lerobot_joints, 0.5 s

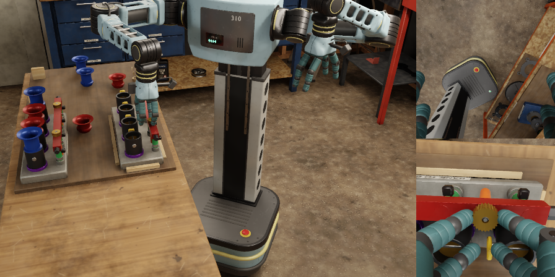R joints 97 32 -95 91 -88 90 -160, 509 -122 983, 4 -6 -100, 78 62 0, 20, tips 19 -18 132, 19 18 132, -19 13 131, -19 -13 131. L joints 126 82 -95 117 -70 114 9, 354 353 1133, 0 0 -100, 87 -50 0, 112, tips 19 66 131, 19 -66 131, -19 -66 131, -19 66 131. Torso joints 695. Base. Camera 1592 489 1702, -79 -30 -54, -36 93 1
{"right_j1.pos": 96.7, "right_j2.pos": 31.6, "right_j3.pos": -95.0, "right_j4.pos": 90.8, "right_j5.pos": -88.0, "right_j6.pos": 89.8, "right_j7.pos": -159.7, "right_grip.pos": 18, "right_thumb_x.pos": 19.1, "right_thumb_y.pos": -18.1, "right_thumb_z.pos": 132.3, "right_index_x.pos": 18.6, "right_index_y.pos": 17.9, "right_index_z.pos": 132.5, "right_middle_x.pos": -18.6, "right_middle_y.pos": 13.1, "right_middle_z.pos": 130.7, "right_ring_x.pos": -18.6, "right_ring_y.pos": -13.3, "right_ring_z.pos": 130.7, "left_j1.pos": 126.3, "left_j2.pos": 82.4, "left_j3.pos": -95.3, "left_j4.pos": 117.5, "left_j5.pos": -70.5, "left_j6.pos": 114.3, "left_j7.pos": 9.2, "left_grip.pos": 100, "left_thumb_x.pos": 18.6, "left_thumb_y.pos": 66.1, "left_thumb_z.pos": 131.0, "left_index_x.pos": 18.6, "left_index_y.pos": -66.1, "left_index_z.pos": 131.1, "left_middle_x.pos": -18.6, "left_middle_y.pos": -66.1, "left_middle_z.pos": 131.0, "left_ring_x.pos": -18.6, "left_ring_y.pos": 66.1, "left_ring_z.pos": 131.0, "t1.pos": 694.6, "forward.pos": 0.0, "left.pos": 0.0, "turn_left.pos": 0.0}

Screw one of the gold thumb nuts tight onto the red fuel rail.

{"right_j1.pos": 96.7, "right_j2.pos": 32.0, "right_j3.pos": -95.0, "right_j4.pos": 91.2, "right_j5.pos": -88.2, "right_j6.pos": 89.6, "right_j7.pos": -157.9, "right_grip.pos": 3, "right_thumb_x.pos": 18.6, "right_thumb_y.pos": 6.2, "right_thumb_z.pos": 119.4, "right_index_x.pos": 18.6, "right_index_y.pos": -16.7, "right_index_z.pos": 111.6, "right_middle_x.pos": -18.6, "right_middle_y.pos": -13.2, "right_middle_z.pos": 114.8, "right_ring_x.pos": -18.6, "right_ring_y.pos": 13.4, "right_ring_z.pos": 114.8, "left_j1.pos": 126.3, "left_j2.pos": 82.4, "left_j3.pos": -95.3, "left_j4.pos": 117.5, "left_j5.pos": -70.5, "left_j6.pos": 114.4, "left_j7.pos": 9.2, "left_grip.pos": 100, "left_thumb_x.pos": 18.6, "left_thumb_y.pos": 66.1, "left_thumb_z.pos": 131.0, "left_index_x.pos": 18.6, "left_index_y.pos": -66.1, "left_index_z.pos": 131.1, "left_middle_x.pos": -18.6, "left_middle_y.pos": -66.1, "left_middle_z.pos": 131.0, "left_ring_x.pos": -18.6, "left_ring_y.pos": 66.1, "left_ring_z.pos": 131.0, "t1.pos": 694.5, "forward.pos": 0.1, "left.pos": 0.3, "turn_left.pos": 0.0}
